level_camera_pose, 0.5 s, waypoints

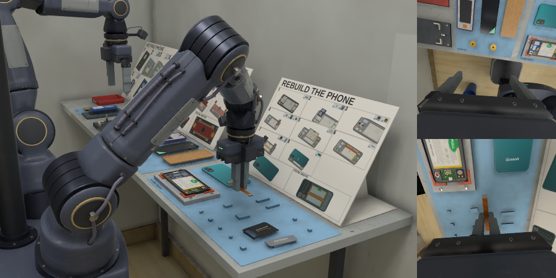R 79 463 1056, 1 100 -1, 86 0 52, 10. L -267 274 1363, 0 100 0, 53 0 -85, 110. Base. Camera 515, 0 31 95, 100 0 0
R520616514501600499586500552010 L433568591500600500553500415110 B500500500

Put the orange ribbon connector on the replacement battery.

R492616531500600500587500549007 L433569591500600500553500415110
